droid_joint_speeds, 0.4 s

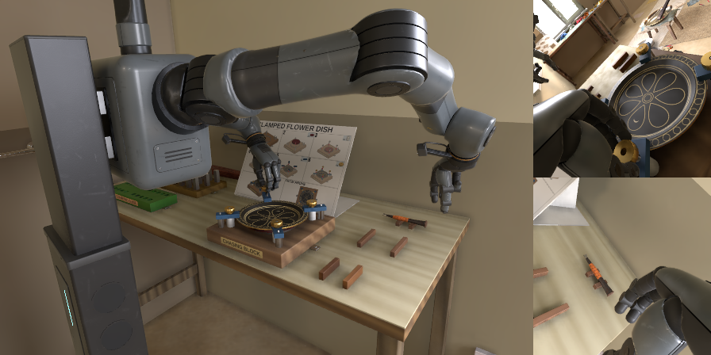R joints 65 93 -83 96 119 -34 -32, 581 -420 142, 0 -1 -100, 82 57 0, 44, tips 16 16 123, 26 77 124, 6 77 125, -13 40 66. L joints 47 66 -61 125 92 -51 -36, 435 62 113, 2 -4 -100, 9 100 -3, 22, tips 17 -27 124, 25 -67 124, 6 -65 124, -14 -43 56. Torso joints 683. Base. Camera -254 -750 469, 62 73 -29, 75 -66 -4

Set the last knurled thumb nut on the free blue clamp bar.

[0.00, 0.00, 0.00, 0.00, 0.00, 0.00, 0.00, 0.54, 0.000, 0.000, 0.000, 0.000, 0.000, 0.000, 0.000, 0.000, 0.000, 0.000, 0.000, 0.000, -0.02, 0.00, -0.01, 0.02, -0.04, 0.03, 0.00, 0.93, 0.000, 0.000, 0.000, 0.000, 0.000, 0.000, 0.000, 0.000, 0.000, 0.000, 0.000, 0.000, 0.000, 0.000, 0.000, 0.000]
